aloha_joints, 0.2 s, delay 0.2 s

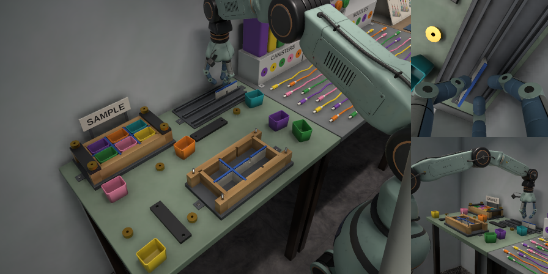R joints 11 59 44 2 69 -11, 652 -131 862, 0 0 -100, 100 -1 0, 27, tips 0 -21 147, 19 10 147, -19 10 147. Torso joints 251. Base. Camera -93 534 1496, 59 -46 -67, -65 -76 -5
[0.193, 1.023, 0.761, 0.033, 1.202, -0.195, 0.19, 0.000, -0.021, 0.147, 0.019, 0.010, 0.147, -0.019, 0.010, 0.147, 0.251, 0.000, 0.000, 0.000]

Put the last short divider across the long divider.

[0.191, 1.069, 0.767, 0.034, 1.150, -0.195, 0.14, 0.000, -0.016, 0.147, 0.014, 0.008, 0.147, -0.015, 0.008, 0.147, 0.251, 0.000, 0.000, 0.000]
